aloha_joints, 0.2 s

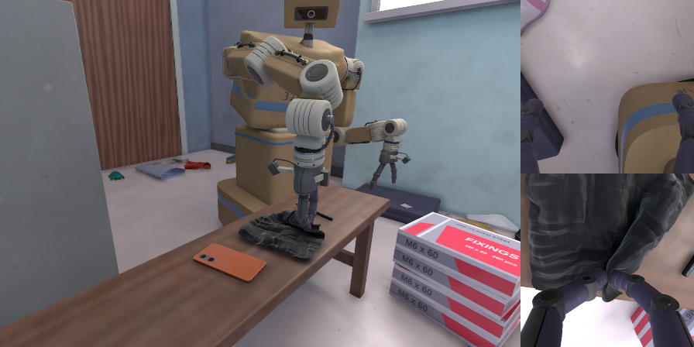R joints 114 16 -139 29 -62 51 -7, 578 -357 366, -10 16 -98, -49 85 18, 0, tips 0 -7 146, 0 8 146. L joints 16 -1 1 119 -2 -114 91, 341 280 272, -6 0 -100, 0 -100 0, 126, tips 0 75 146, 0 -74 147. Torso joints 24. Camera 980 -738 646, -81 51 -29, 53 85 1
[0.278, -0.016, 0.019, 2.080, -0.034, -1.995, 1.581, 1.00, 0.000, 0.075, 0.146, 0.000, -0.074, 0.147, 1.986, 0.283, -2.427, 0.514, -1.085, 0.897, -0.117, 0.00, 0.000, -0.007, 0.146, 0.000, 0.008, 0.146, 0.024]

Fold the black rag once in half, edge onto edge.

[0.278, -0.017, 0.020, 2.079, -0.034, -1.995, 1.580, 1.00, 0.000, 0.075, 0.146, 0.000, -0.074, 0.147, 1.956, 0.279, -2.428, 0.496, -1.055, 0.890, -0.101, 0.00, 0.000, 0.018, 0.131, 0.000, -0.026, 0.124, 0.024]
